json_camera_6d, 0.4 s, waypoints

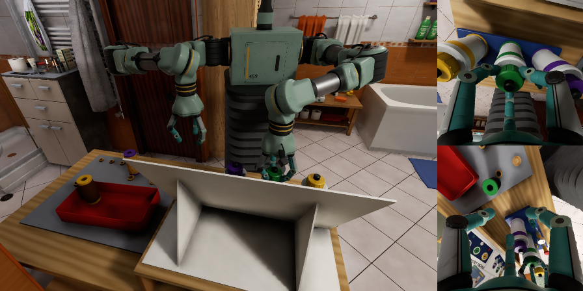R -91 -29 730, 2 83 55, 96 -17 22, 61, tips 0 -38 146, 34 20 147, -34 19 147. L 165 85 664, 3 83 55, -91 25 -34, 38, tips 0 25 145, 24 -12 145, -25 -16 146. Base. Camera 626, -2 -83 -55
{"right": {"position": [-0.091, -0.029, 0.730], "rotation": [-0.272, -0.526, 0.806, 0.962, -0.166, 0.216], "gripper": 0.061, "thumb": [0.000, -0.038, 0.146], "index": [0.034, 0.020, 0.147], "middle": [-0.034, 0.019, 0.147]}, "left": {"position": [0.165, 0.085, 0.664], "rotation": [0.423, 0.488, -0.763, -0.906, 0.254, -0.340], "gripper": 0.038, "thumb": [0.000, 0.025, 0.145], "index": [0.024, -0.012, 0.145], "middle": [-0.025, -0.016, 0.146]}, "base": [0.000, 0.000, 0.000]}

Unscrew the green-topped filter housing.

{"right": {"position": [-0.091, -0.029, 0.730], "rotation": [-0.272, -0.526, 0.806, 0.962, -0.166, 0.216], "gripper": 0.062, "thumb": [0.000, -0.038, 0.146], "index": [0.033, 0.019, 0.147], "middle": [-0.034, 0.019, 0.147]}, "left": {"position": [0.163, 0.082, 0.666], "rotation": [0.999, -0.001, -0.049, -0.040, 0.560, -0.827], "gripper": 0.023, "thumb": [0.000, 0.002, 0.133], "index": [-0.010, 0.002, 0.125], "middle": [0.005, 0.005, 0.126]}, "base": [0.000, 0.000, 0.000]}
